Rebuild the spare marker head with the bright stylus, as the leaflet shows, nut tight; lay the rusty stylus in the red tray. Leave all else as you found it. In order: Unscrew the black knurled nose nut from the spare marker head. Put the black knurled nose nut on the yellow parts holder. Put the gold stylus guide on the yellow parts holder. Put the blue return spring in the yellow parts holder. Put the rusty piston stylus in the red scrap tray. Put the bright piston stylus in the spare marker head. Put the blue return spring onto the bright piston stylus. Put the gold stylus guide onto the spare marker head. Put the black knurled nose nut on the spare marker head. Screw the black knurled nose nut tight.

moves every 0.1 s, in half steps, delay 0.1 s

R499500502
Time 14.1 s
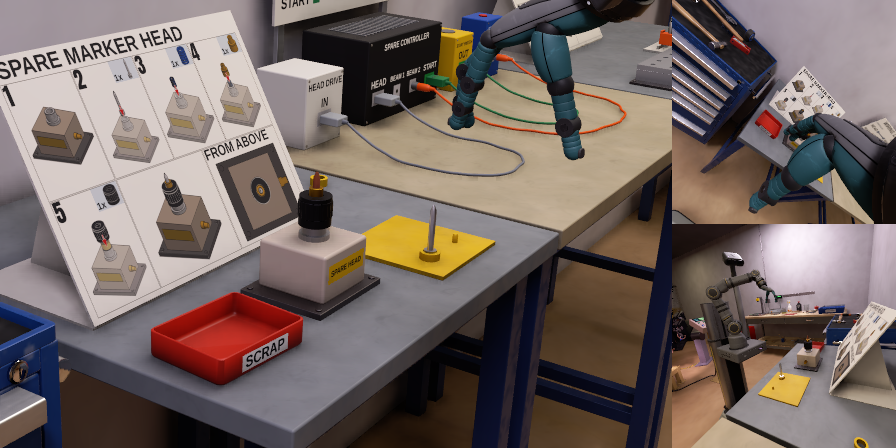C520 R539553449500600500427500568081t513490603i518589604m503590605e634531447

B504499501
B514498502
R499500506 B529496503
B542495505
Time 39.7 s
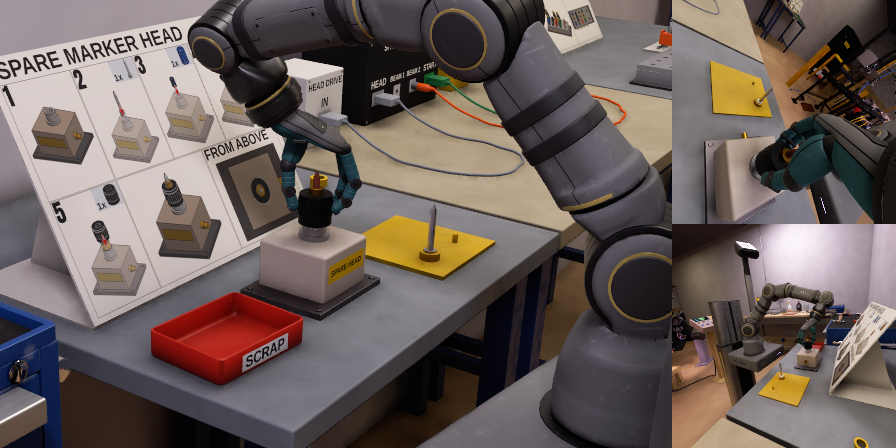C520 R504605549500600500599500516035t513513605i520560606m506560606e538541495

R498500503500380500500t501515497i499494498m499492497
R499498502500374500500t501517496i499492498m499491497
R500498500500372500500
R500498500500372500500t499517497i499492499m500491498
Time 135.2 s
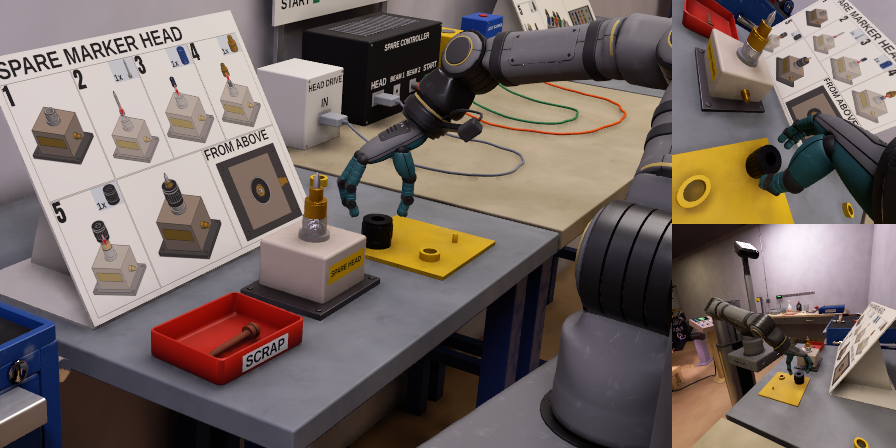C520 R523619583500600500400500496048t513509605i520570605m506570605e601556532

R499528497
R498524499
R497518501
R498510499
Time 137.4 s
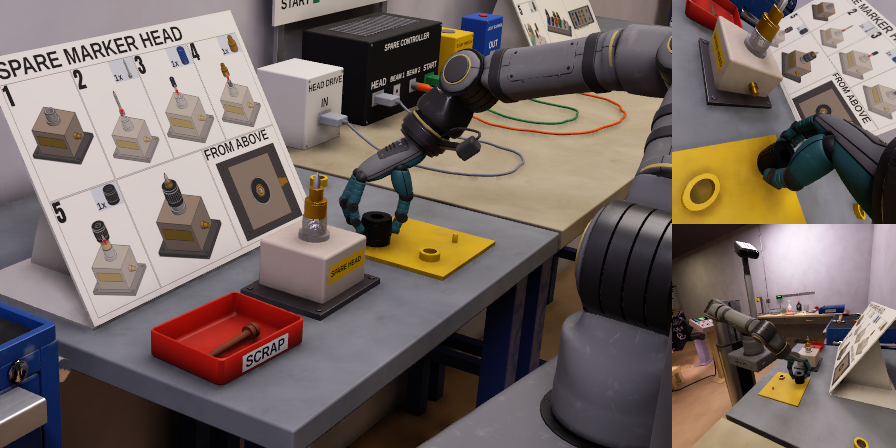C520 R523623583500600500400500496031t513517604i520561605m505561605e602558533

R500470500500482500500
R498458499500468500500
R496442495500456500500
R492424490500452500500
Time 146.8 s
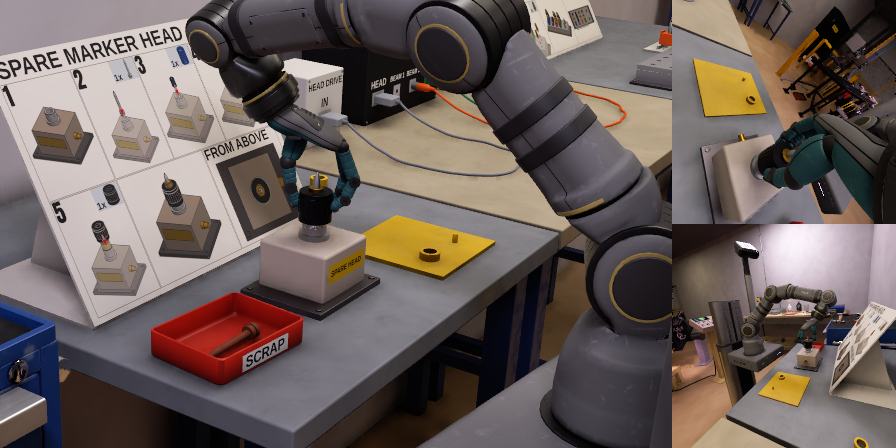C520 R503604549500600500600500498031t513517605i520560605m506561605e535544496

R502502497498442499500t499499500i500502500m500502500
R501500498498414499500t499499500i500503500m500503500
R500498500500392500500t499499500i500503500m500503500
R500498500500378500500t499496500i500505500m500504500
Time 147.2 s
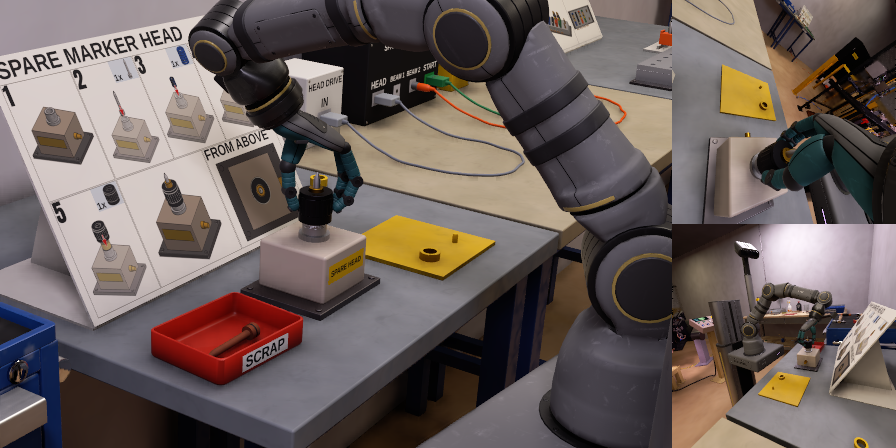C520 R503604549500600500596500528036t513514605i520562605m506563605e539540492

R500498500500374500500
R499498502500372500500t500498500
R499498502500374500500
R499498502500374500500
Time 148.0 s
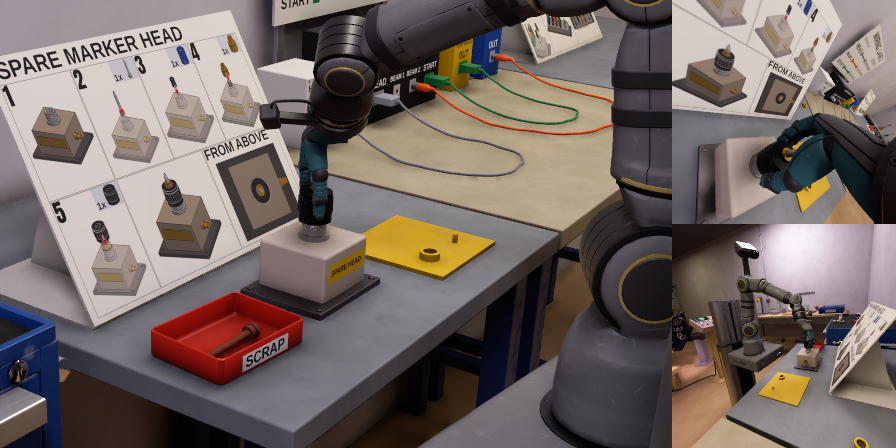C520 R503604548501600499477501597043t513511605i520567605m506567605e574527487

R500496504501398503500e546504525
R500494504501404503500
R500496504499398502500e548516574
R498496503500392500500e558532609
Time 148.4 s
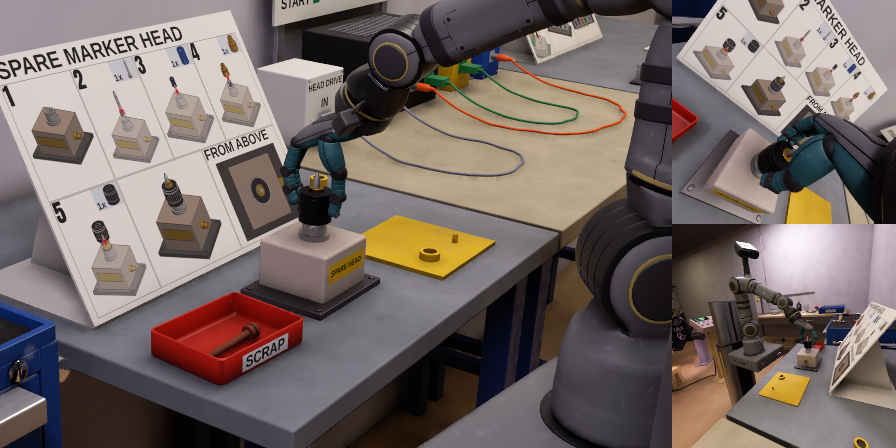C520 R503604548500600500423500563043t513511605i520567605m506567605e583528490

R499500502500382500500
R500506500500378500500
R502508501498374499500
R500506500500374500500
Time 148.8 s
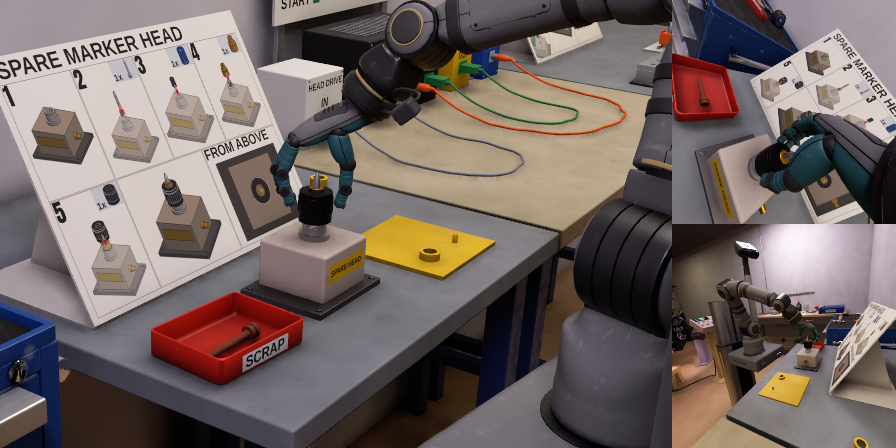C520 R503603548500600500400500500043t513511605i520567605m506567605e593536512

R500502500500374500500
R500502500500374500500
R502500501501374498500
R502500501501376498500
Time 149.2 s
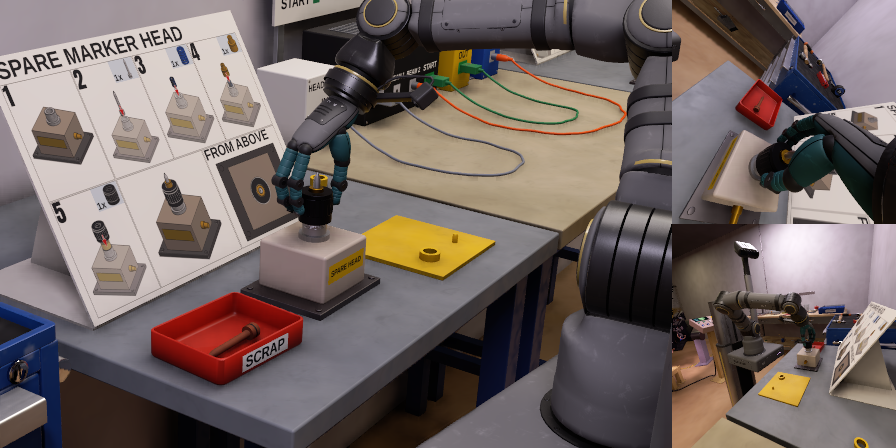C520 R503604548499600500429500430043t513511605i520567605m506567605e589552533

R500498500501376498500
R500498500500382500500
R500496500500418500500
R500496500501458498500
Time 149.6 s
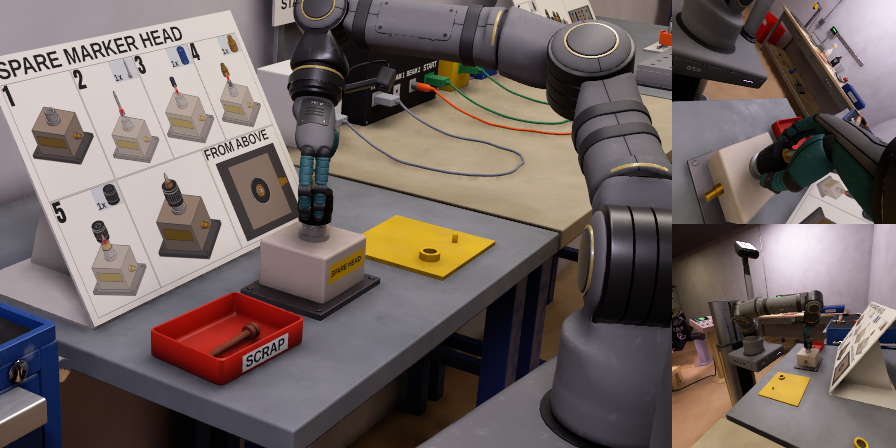C520 R503605548500600500496500400043t513511605i520567605m506567605e571563541

hold
hold
hold
hold
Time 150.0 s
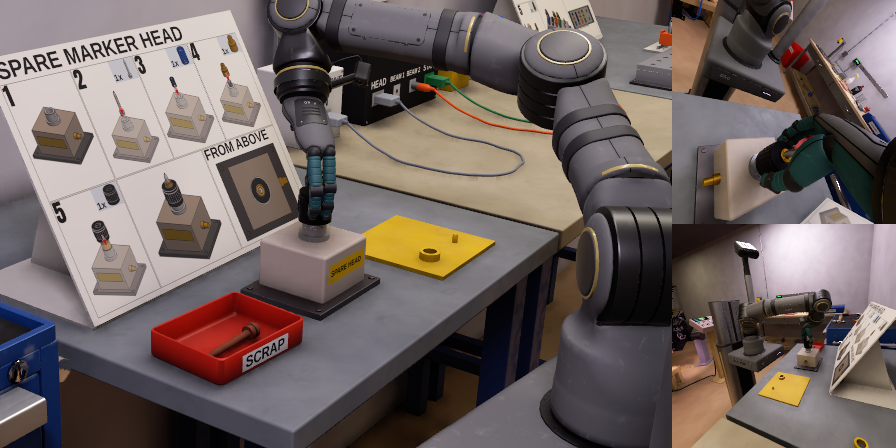C520 R503604548500600500515500401043t513511605i520567605m506567605e566564541

hold
R502498501500502500500t500506500i500495500m500495500e502492497
R502498501500504500500
R500498500500510500500i500495500m500495500
R500500500500516500500t500500499i500495500m500495500
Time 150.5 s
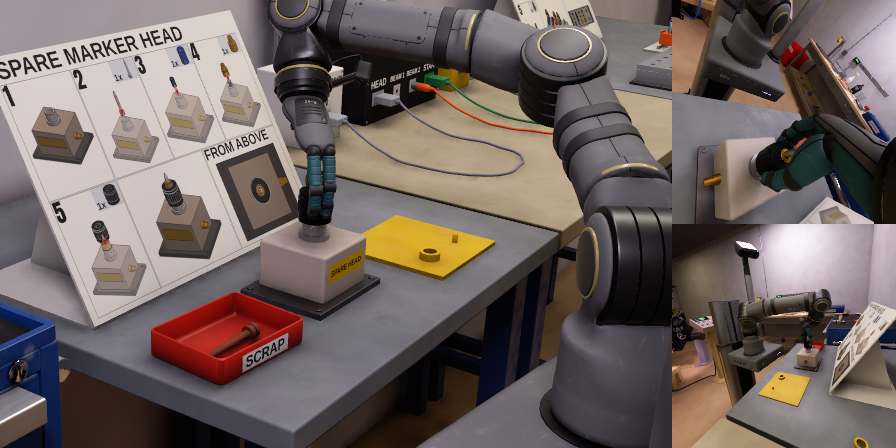C520 R503604548500600500514500401037t513514605i520564605m506564605e567563541

R500500500500534500500i500495500m500495500
R500500500500554500500t500501500i500499500m500499500
R499498502499584502500t501508499i500498499m499498499
R499498502499606502500t502515498i499496499m499496498
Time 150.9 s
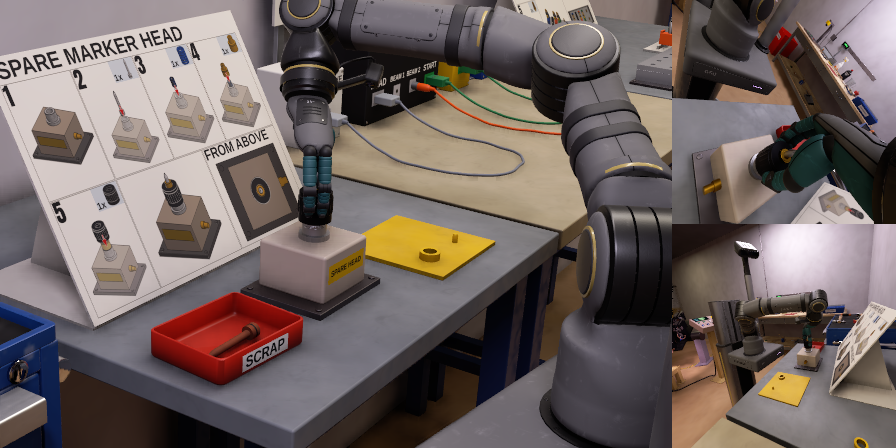C520 R503604548501600500496500400035t512513604i520560606m506560606e571562541

R500498500500620500500t502519496i499493498m499493497e600442455
R500498500500626500500
R500498500499626502500t503517496i499491498m500493498
R500498500499626502500
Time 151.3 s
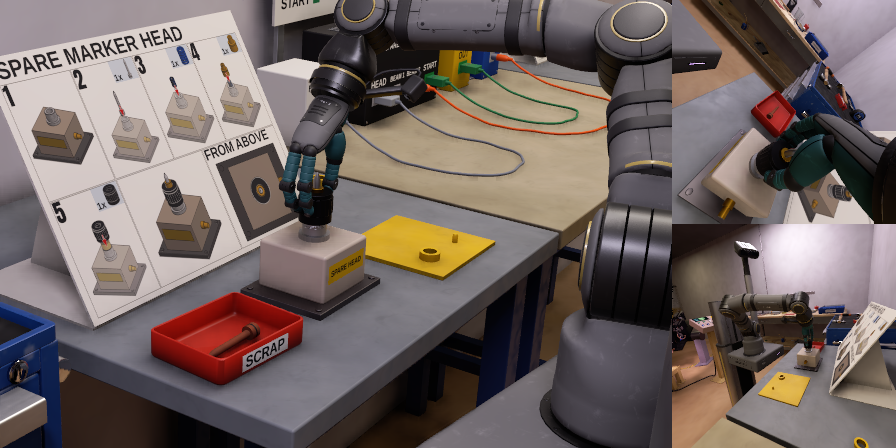C520 R503604548501600500434501425031t511516604i520560605m505560605e587553534

R500496500499626502500
R498496499500628500500t504517497
R500494500502628501500
R500498500502626501500e441426345
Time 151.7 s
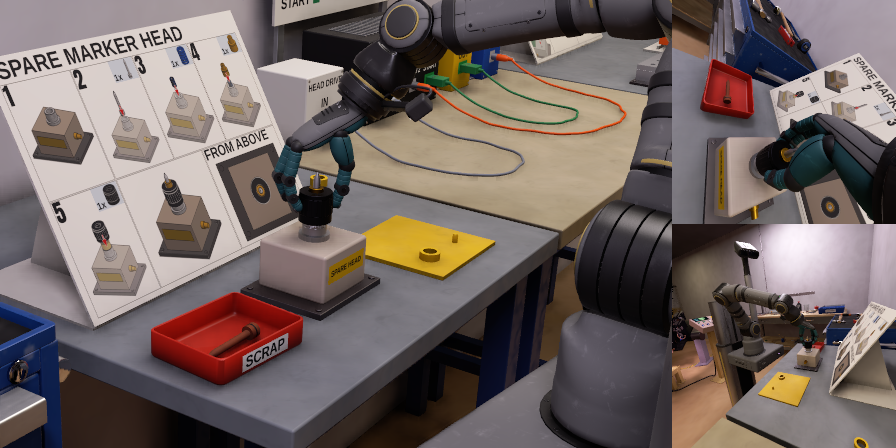C520 R503604549501600500400501491031t511516604i520560605m505560605e594538515

R500500500500616500500e438452374
R498504499499606502500
R498504499499602502500
R498502499500602500500
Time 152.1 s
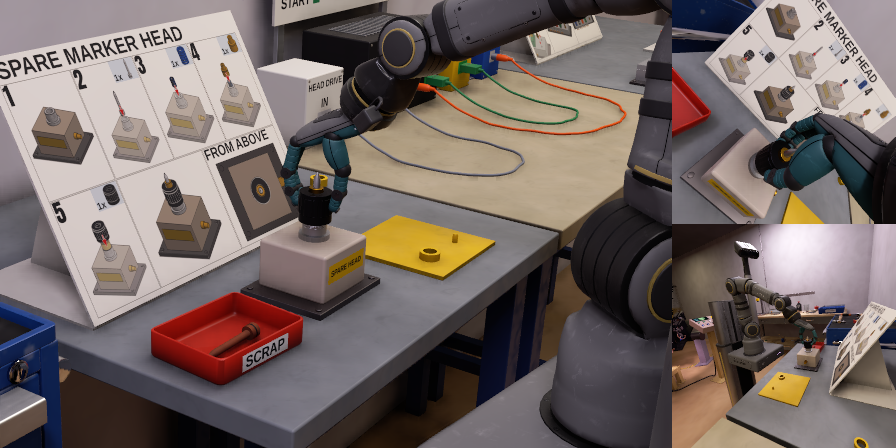C520 R503604549500600500419500559031t511517605i520560605m505560605e584528492

R497502501500606500500
R499502502500612500500
R499502502503620499500
R499502502503624499500
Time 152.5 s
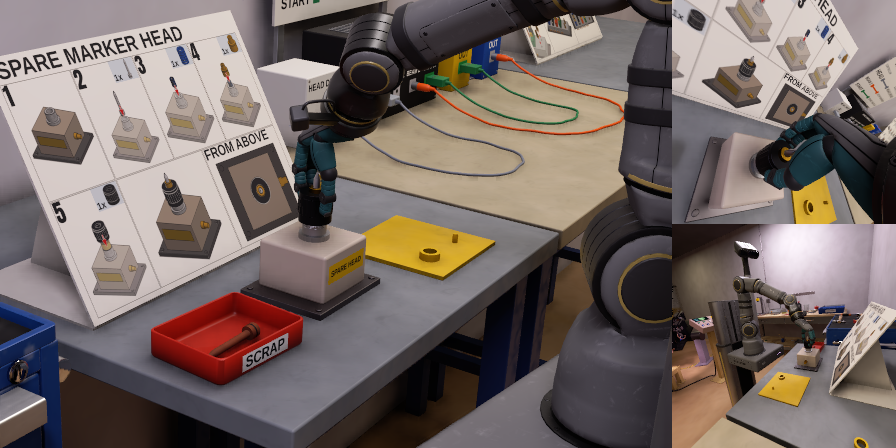C520 R503604549500600499470501595031t511517605i520560605m505560605e575527487

R499502502501626498500
R499502502501628498500e385530502
R499502502501628498500
R500502500501628498500t505517496
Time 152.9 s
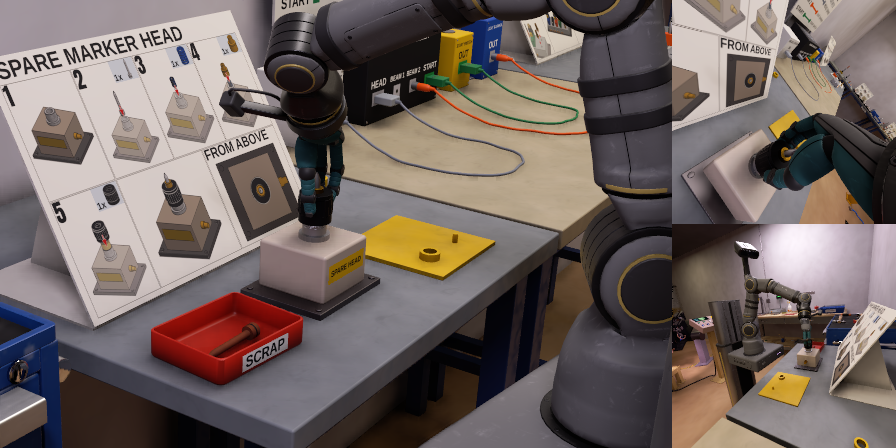C520 R503604549499600499544501590031t512516605i520560605m505559605e558530488

R500502500500626500500
R500502500500626500500
R499502502498620499500
R499502502498584499500
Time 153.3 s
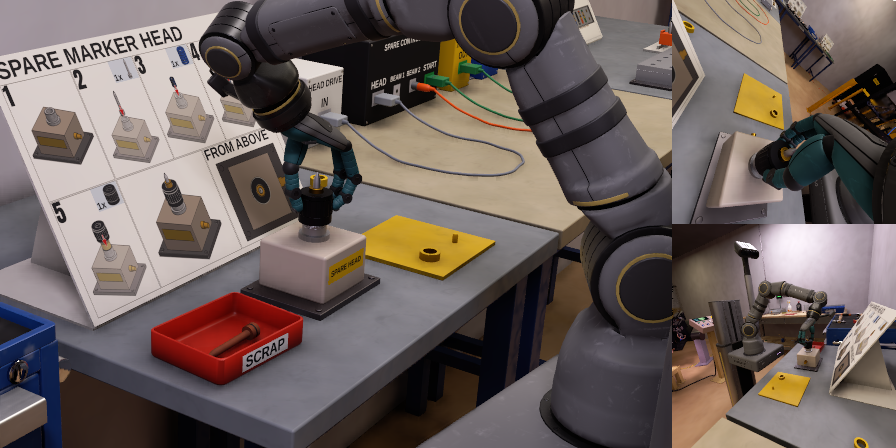C520 R503604548499600500594501534031t513516605i520560605m505559605e541538491

hold
hold
hold
R501500503500502500500
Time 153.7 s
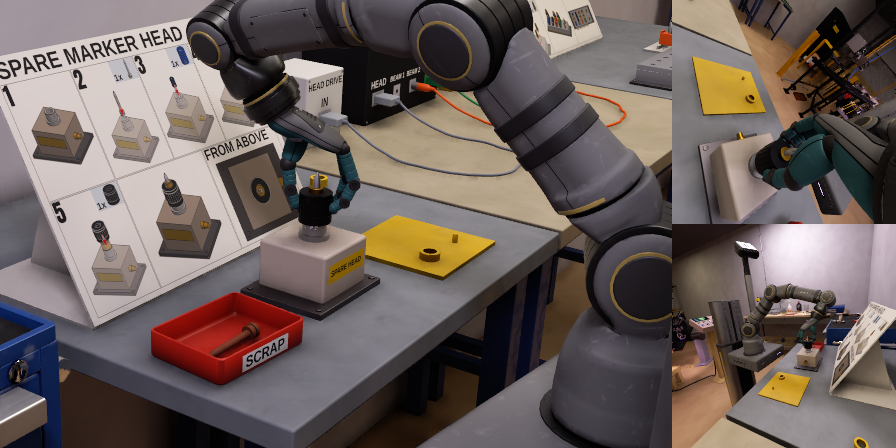C520 R503604548500600500600500498031t513516604i520560605m505559605e535544495

hold
hold
R501500503500494500500t502513498i499493499m500495499
R501500503500484500500t501504500i500498500m500498500
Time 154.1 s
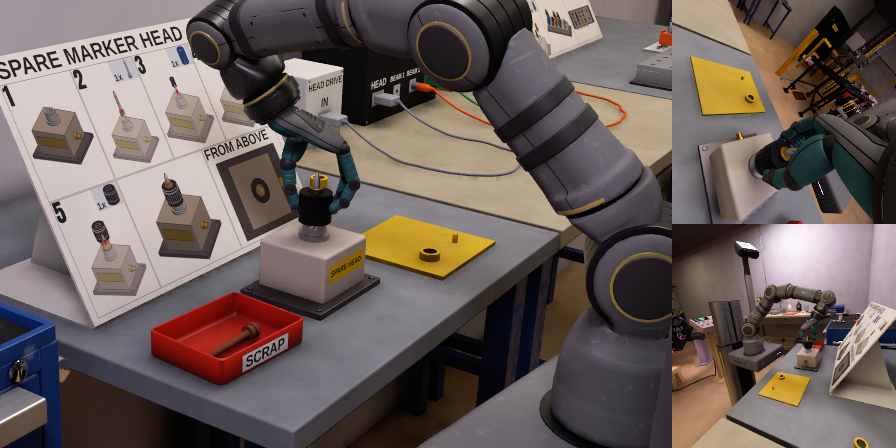C520 R503604548500600500600500497031t513516604i520560605m505559605e535544495

R501500503500464500500t500499500i500501500m500501500
R501502503500442500500t500499500i500501500m500501500
R501500503500414500500t500498500i500502500m500502500
R501500503500392500500t500498500i500502500m500502500
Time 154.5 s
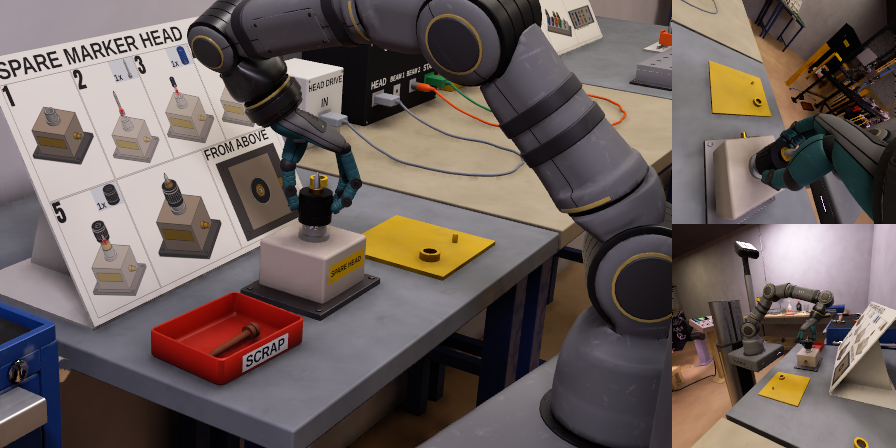C520 R503604548500600500599500515034t513514605i520562605m505561605e537541493

R501498503500380500500t500496500i500505500m500506500
R499498502500376500500
R499498502500374500500
R497498501500374500500t499500500m501502500
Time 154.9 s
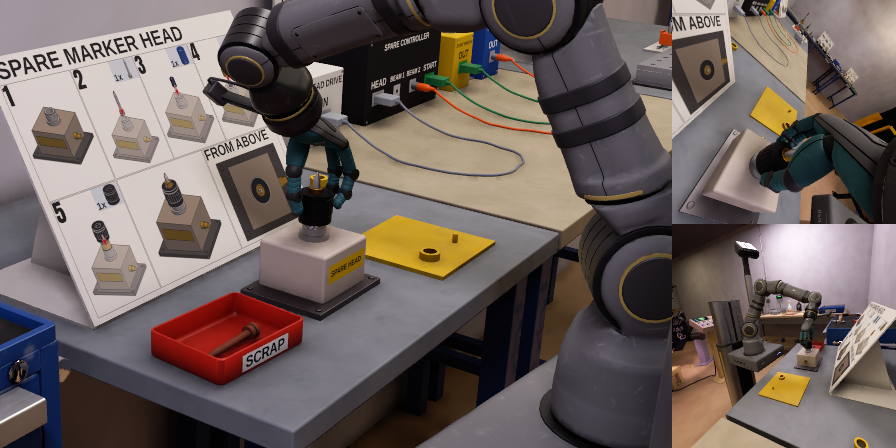C520 R503604549500600500567500574042t513511605i520566605m505565605e551533488

R500500500502374501500t500501500
R500500500502376501500
R500500500500378500500
R499498502500380500500
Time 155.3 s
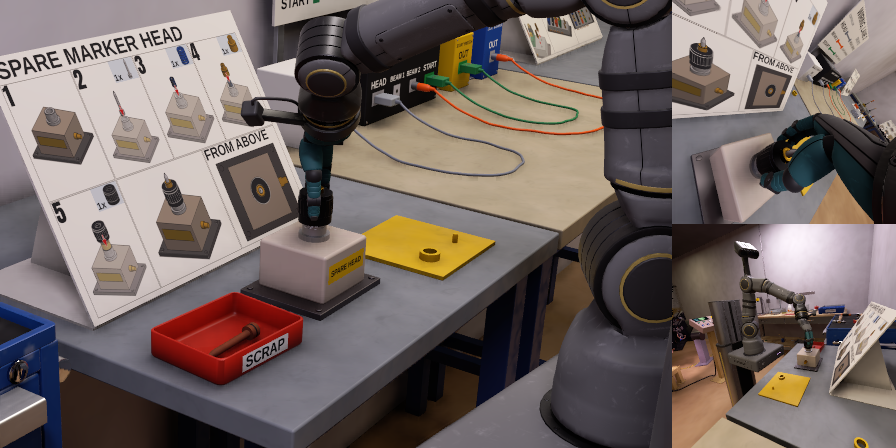C520 R503605549500600500496500600043t513511605i520567605m506567605e570527487

R498498503499388502500e561502516
R500496504501396503500
R500496504501400503500
R500494504501396503500
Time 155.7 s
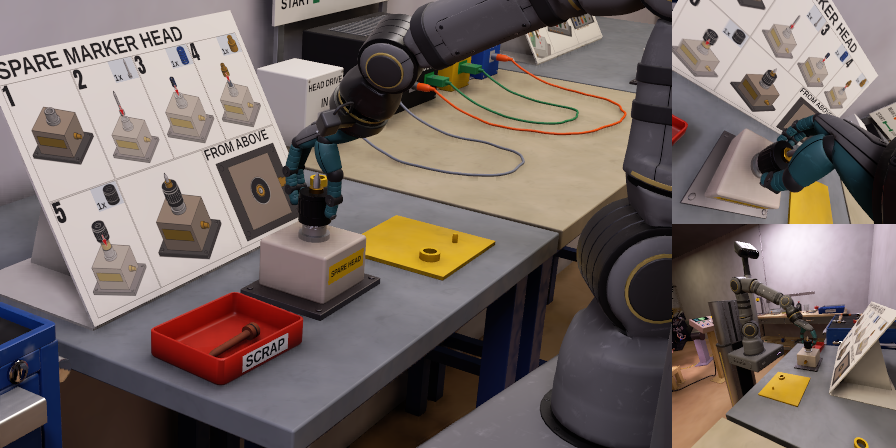C520 R503604548501600500432501573043t513511605i520567605m506567605e581527489

R499496502499390502500e564538615
R499502502500382500500
R500508500498376499500
R499508502498374499500
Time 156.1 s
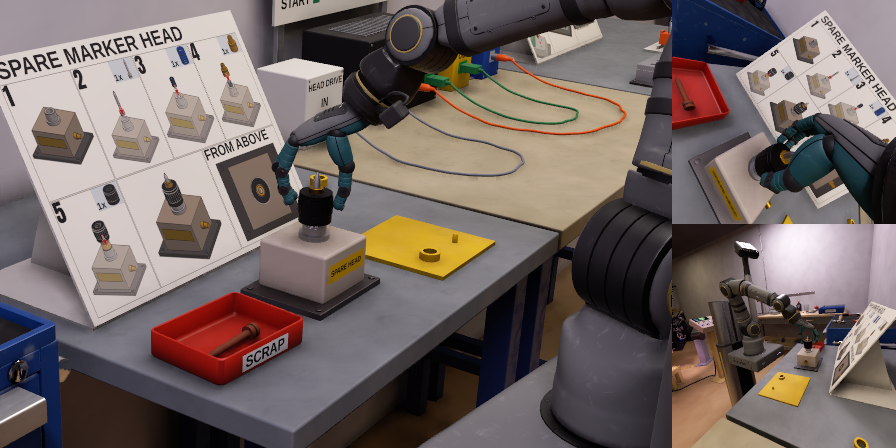C520 R503603548500600500401499517043t513511605i520567605m506567605e592533506

R500504500500374500500
R502502501500374500500
R502500501500374500500
R502500501501374498500
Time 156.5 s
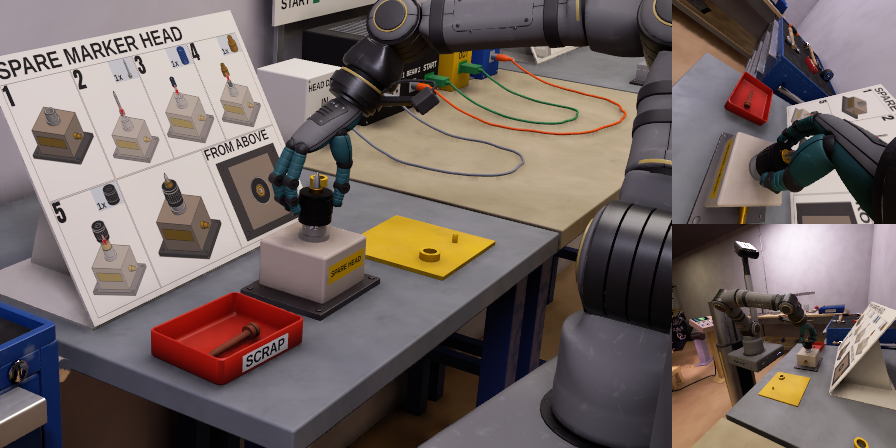C520 R503604548500600500418500443043t513511605i520567605m506567605e592550530

R500500500501376498500
R500498500501376498500
R500498500500384500500
R500496500500422500500
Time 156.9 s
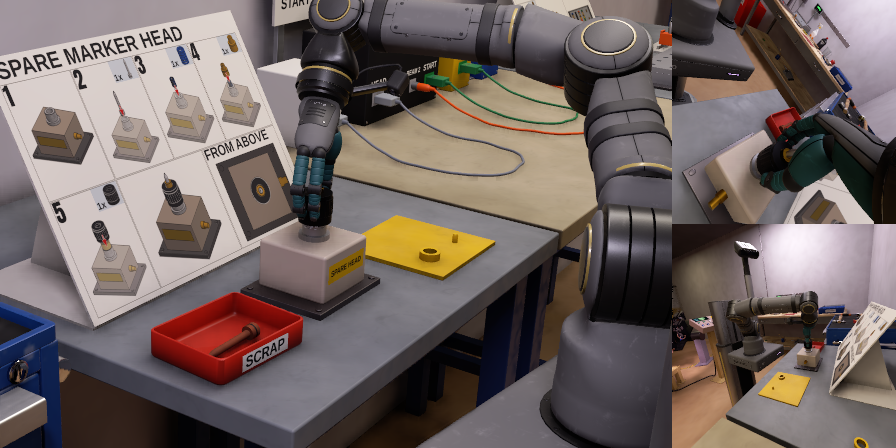C520 R503605548500600500480500402043t513511605i520567605m506567605e575562541

R500496500500462500500
hold
hold
hold
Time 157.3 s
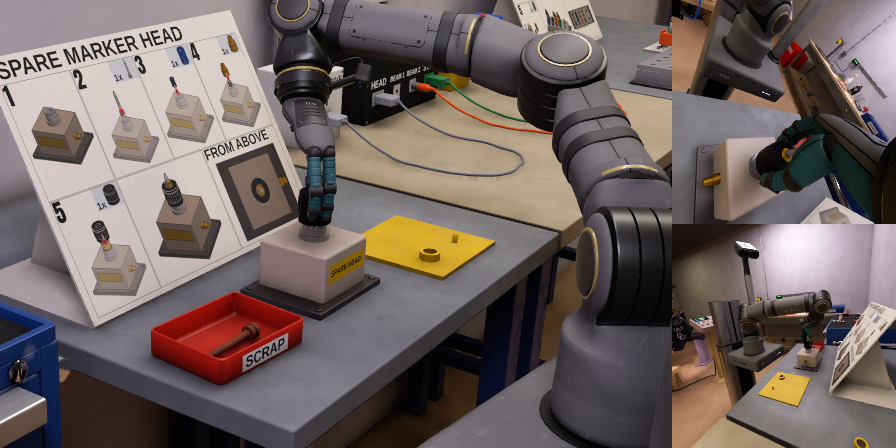C520 R503605548500600499515499401043t513511605i520567605m506567605e567565541

hold
Rt500501500i500499500m500499500
R500498500502502501500t500505500i500495500m500495500
R500498500502504501500
R500500500500510500500t500505500i500495500m500495500
R500500500500516500500t500499500i500495500m500495500
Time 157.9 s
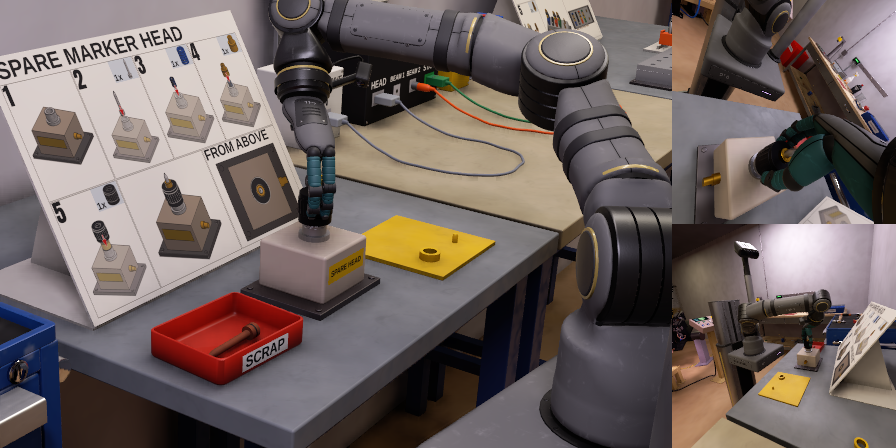C520 R503604548500600500514500401038t513514605i520564605m506564605e567565541

R500500500500534500500i500495500m500495500
R500498500500554500500i500499500m500495500e547478494
R502498501500582500500t500508499i499498499m500499499
R501500503500606500500t501514498i499495499m499496498
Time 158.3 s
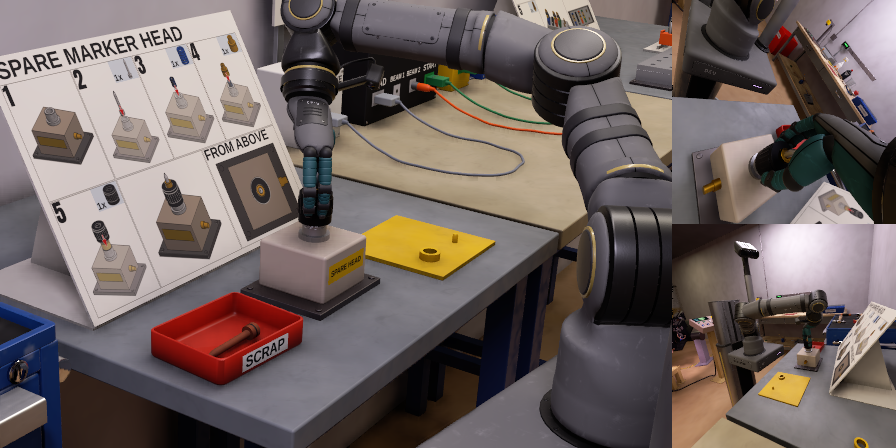C520 R503604548500600500496500400035t513512605i521560606m506560606e571563541

R501500503500620500500t501519496i499492498m499493497
R499498502499626502500i499492498
R500498500499626502500t503517497i499490498m500491498
R500498500499628502500t504516497e558412399
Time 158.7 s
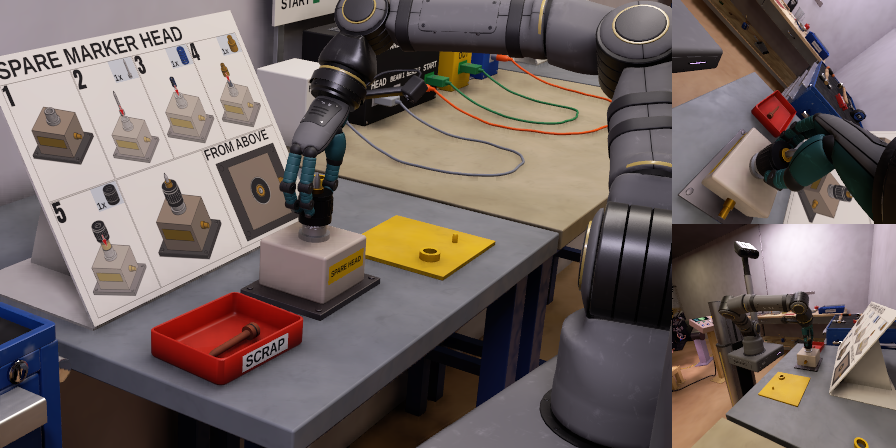C520 R503604548501600501434501424031t511516604i520560605m505560605e587554535

R500498500499628502500
R500498500499628502500
R500496500499624502500
R500498500500622500500
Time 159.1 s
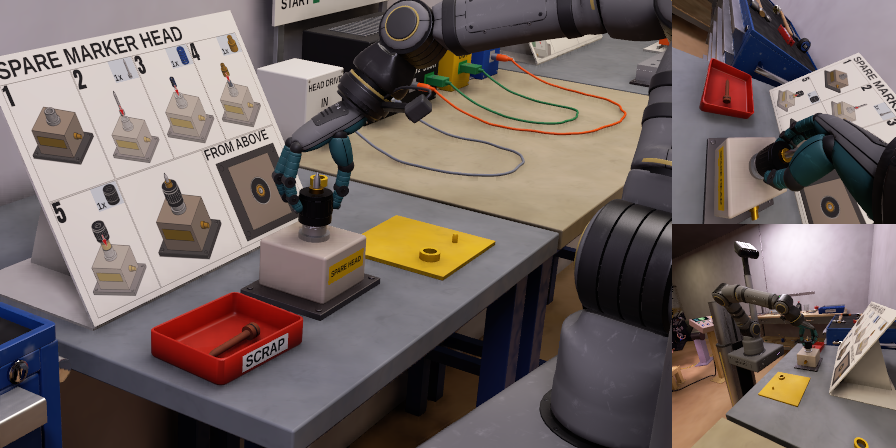C520 R503604549500600500400500492031t511516605i521559605m505559605e594538516

R500500500500614500500e432448366
R500504500500606500500
R500504500500600500500
R500504500500602500500t505517497
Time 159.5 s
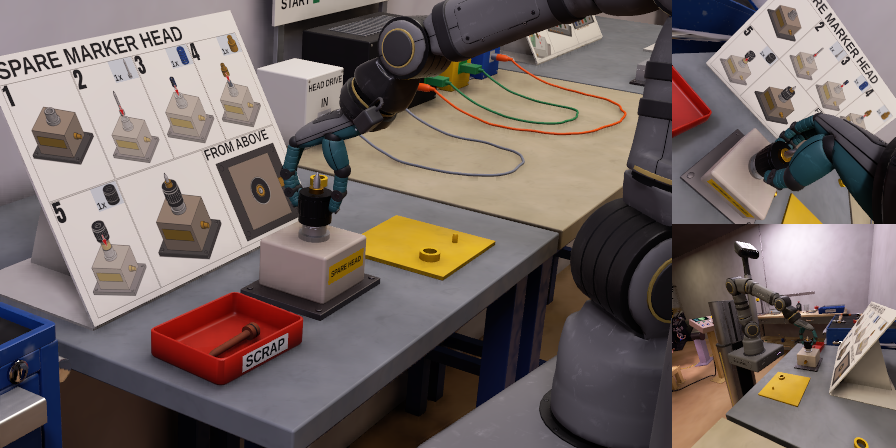C520 R503604549500600500419500558031t511516605i521560605m505559606e584528492

R500504500500604500500
R500502500500612500500
R500502500500620500500
R500502500501626498500
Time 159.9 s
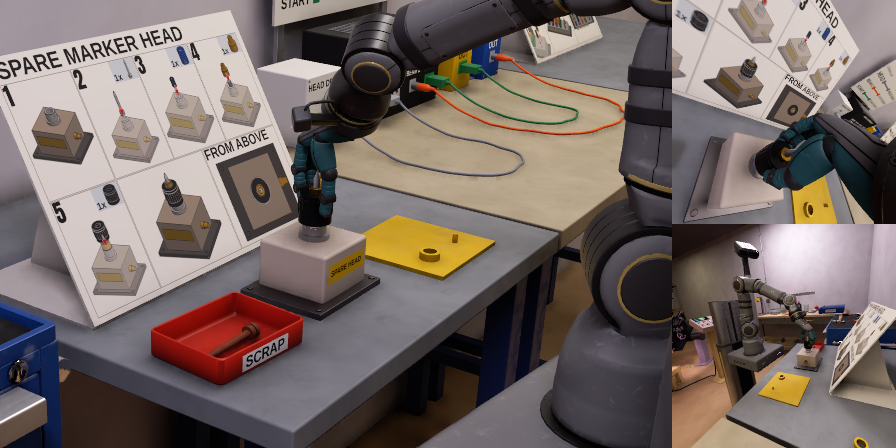C520 R503604549500600499468501595031t512516605i521560605m505559605e576527487

R498502499501626498500
R498502499501626498500
R498502499501626498500e385540504
R500502500501628498500
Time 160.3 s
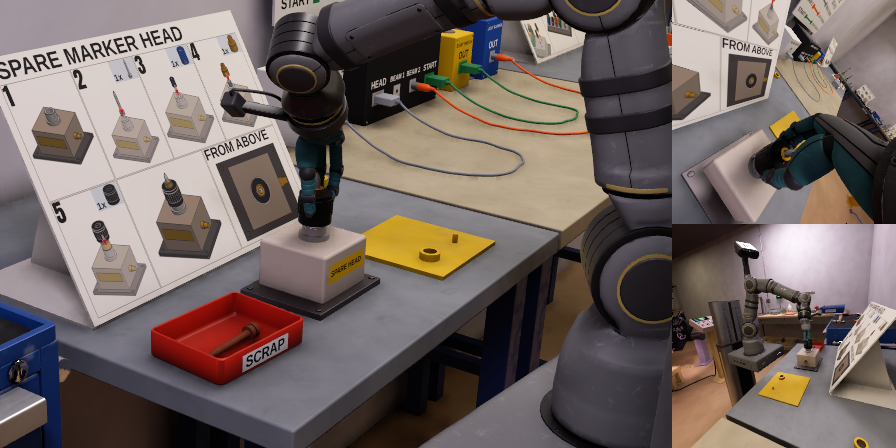C520 R503604549499600499542501591031t512516605i521559605m505559605e559530488

R498502499501628498500
R498502499500626500500
R499502502500622500500
R499502502498588499500
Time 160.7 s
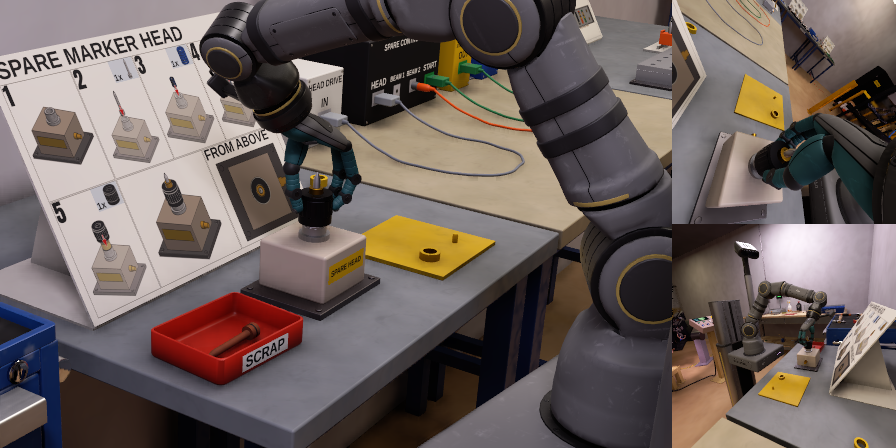C520 R504604548500600500594500535031t512516605i521559605m505559605e541539491

hold
hold
hold
hold
